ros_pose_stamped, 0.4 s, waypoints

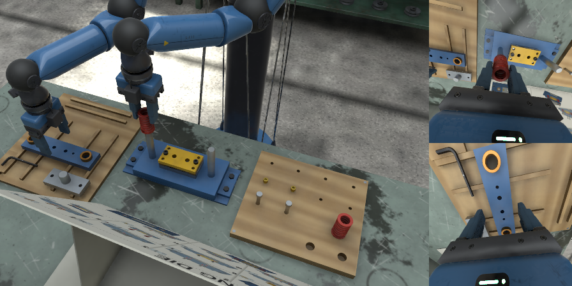R 533 -433 60, -1 0 -100, -99 14 1, 73. L 491 -172 174, 0 0 -100, 14 99 0, 35. Base. Camera 1111 138 842, -64 -14 -75, -22 98 1
right_pose: {position: {x: 0.5328, y: -0.4327, z: 0.0598}, orientation: {x: 0.654, y: -0.756, z: -0.003, w: 0.003}}
right_gripper: {position: 0.0726}
left_pose: {position: {x: 0.4908, y: -0.1723, z: 0.1738}, orientation: {x: -0.068, y: -0.998, z: 0.001, w: 0.002}}
left_gripper: {position: 0.0353}
base: {forward: 0.0000, left: 0.0000, turn_left: 0.000}

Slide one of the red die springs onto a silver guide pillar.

right_pose: {position: {x: 0.5327, y: -0.4325, z: 0.0599}, orientation: {x: 0.654, y: -0.756, z: -0.003, w: 0.003}}
left_pose: {position: {x: 0.4906, y: -0.1728, z: 0.1661}, orientation: {x: -0.068, y: -0.998, z: 0.001, w: 0.002}}
left_gripper: {position: 0.0000}
base: {forward: 0.0001, left: 0.0000, turn_left: 0.000}
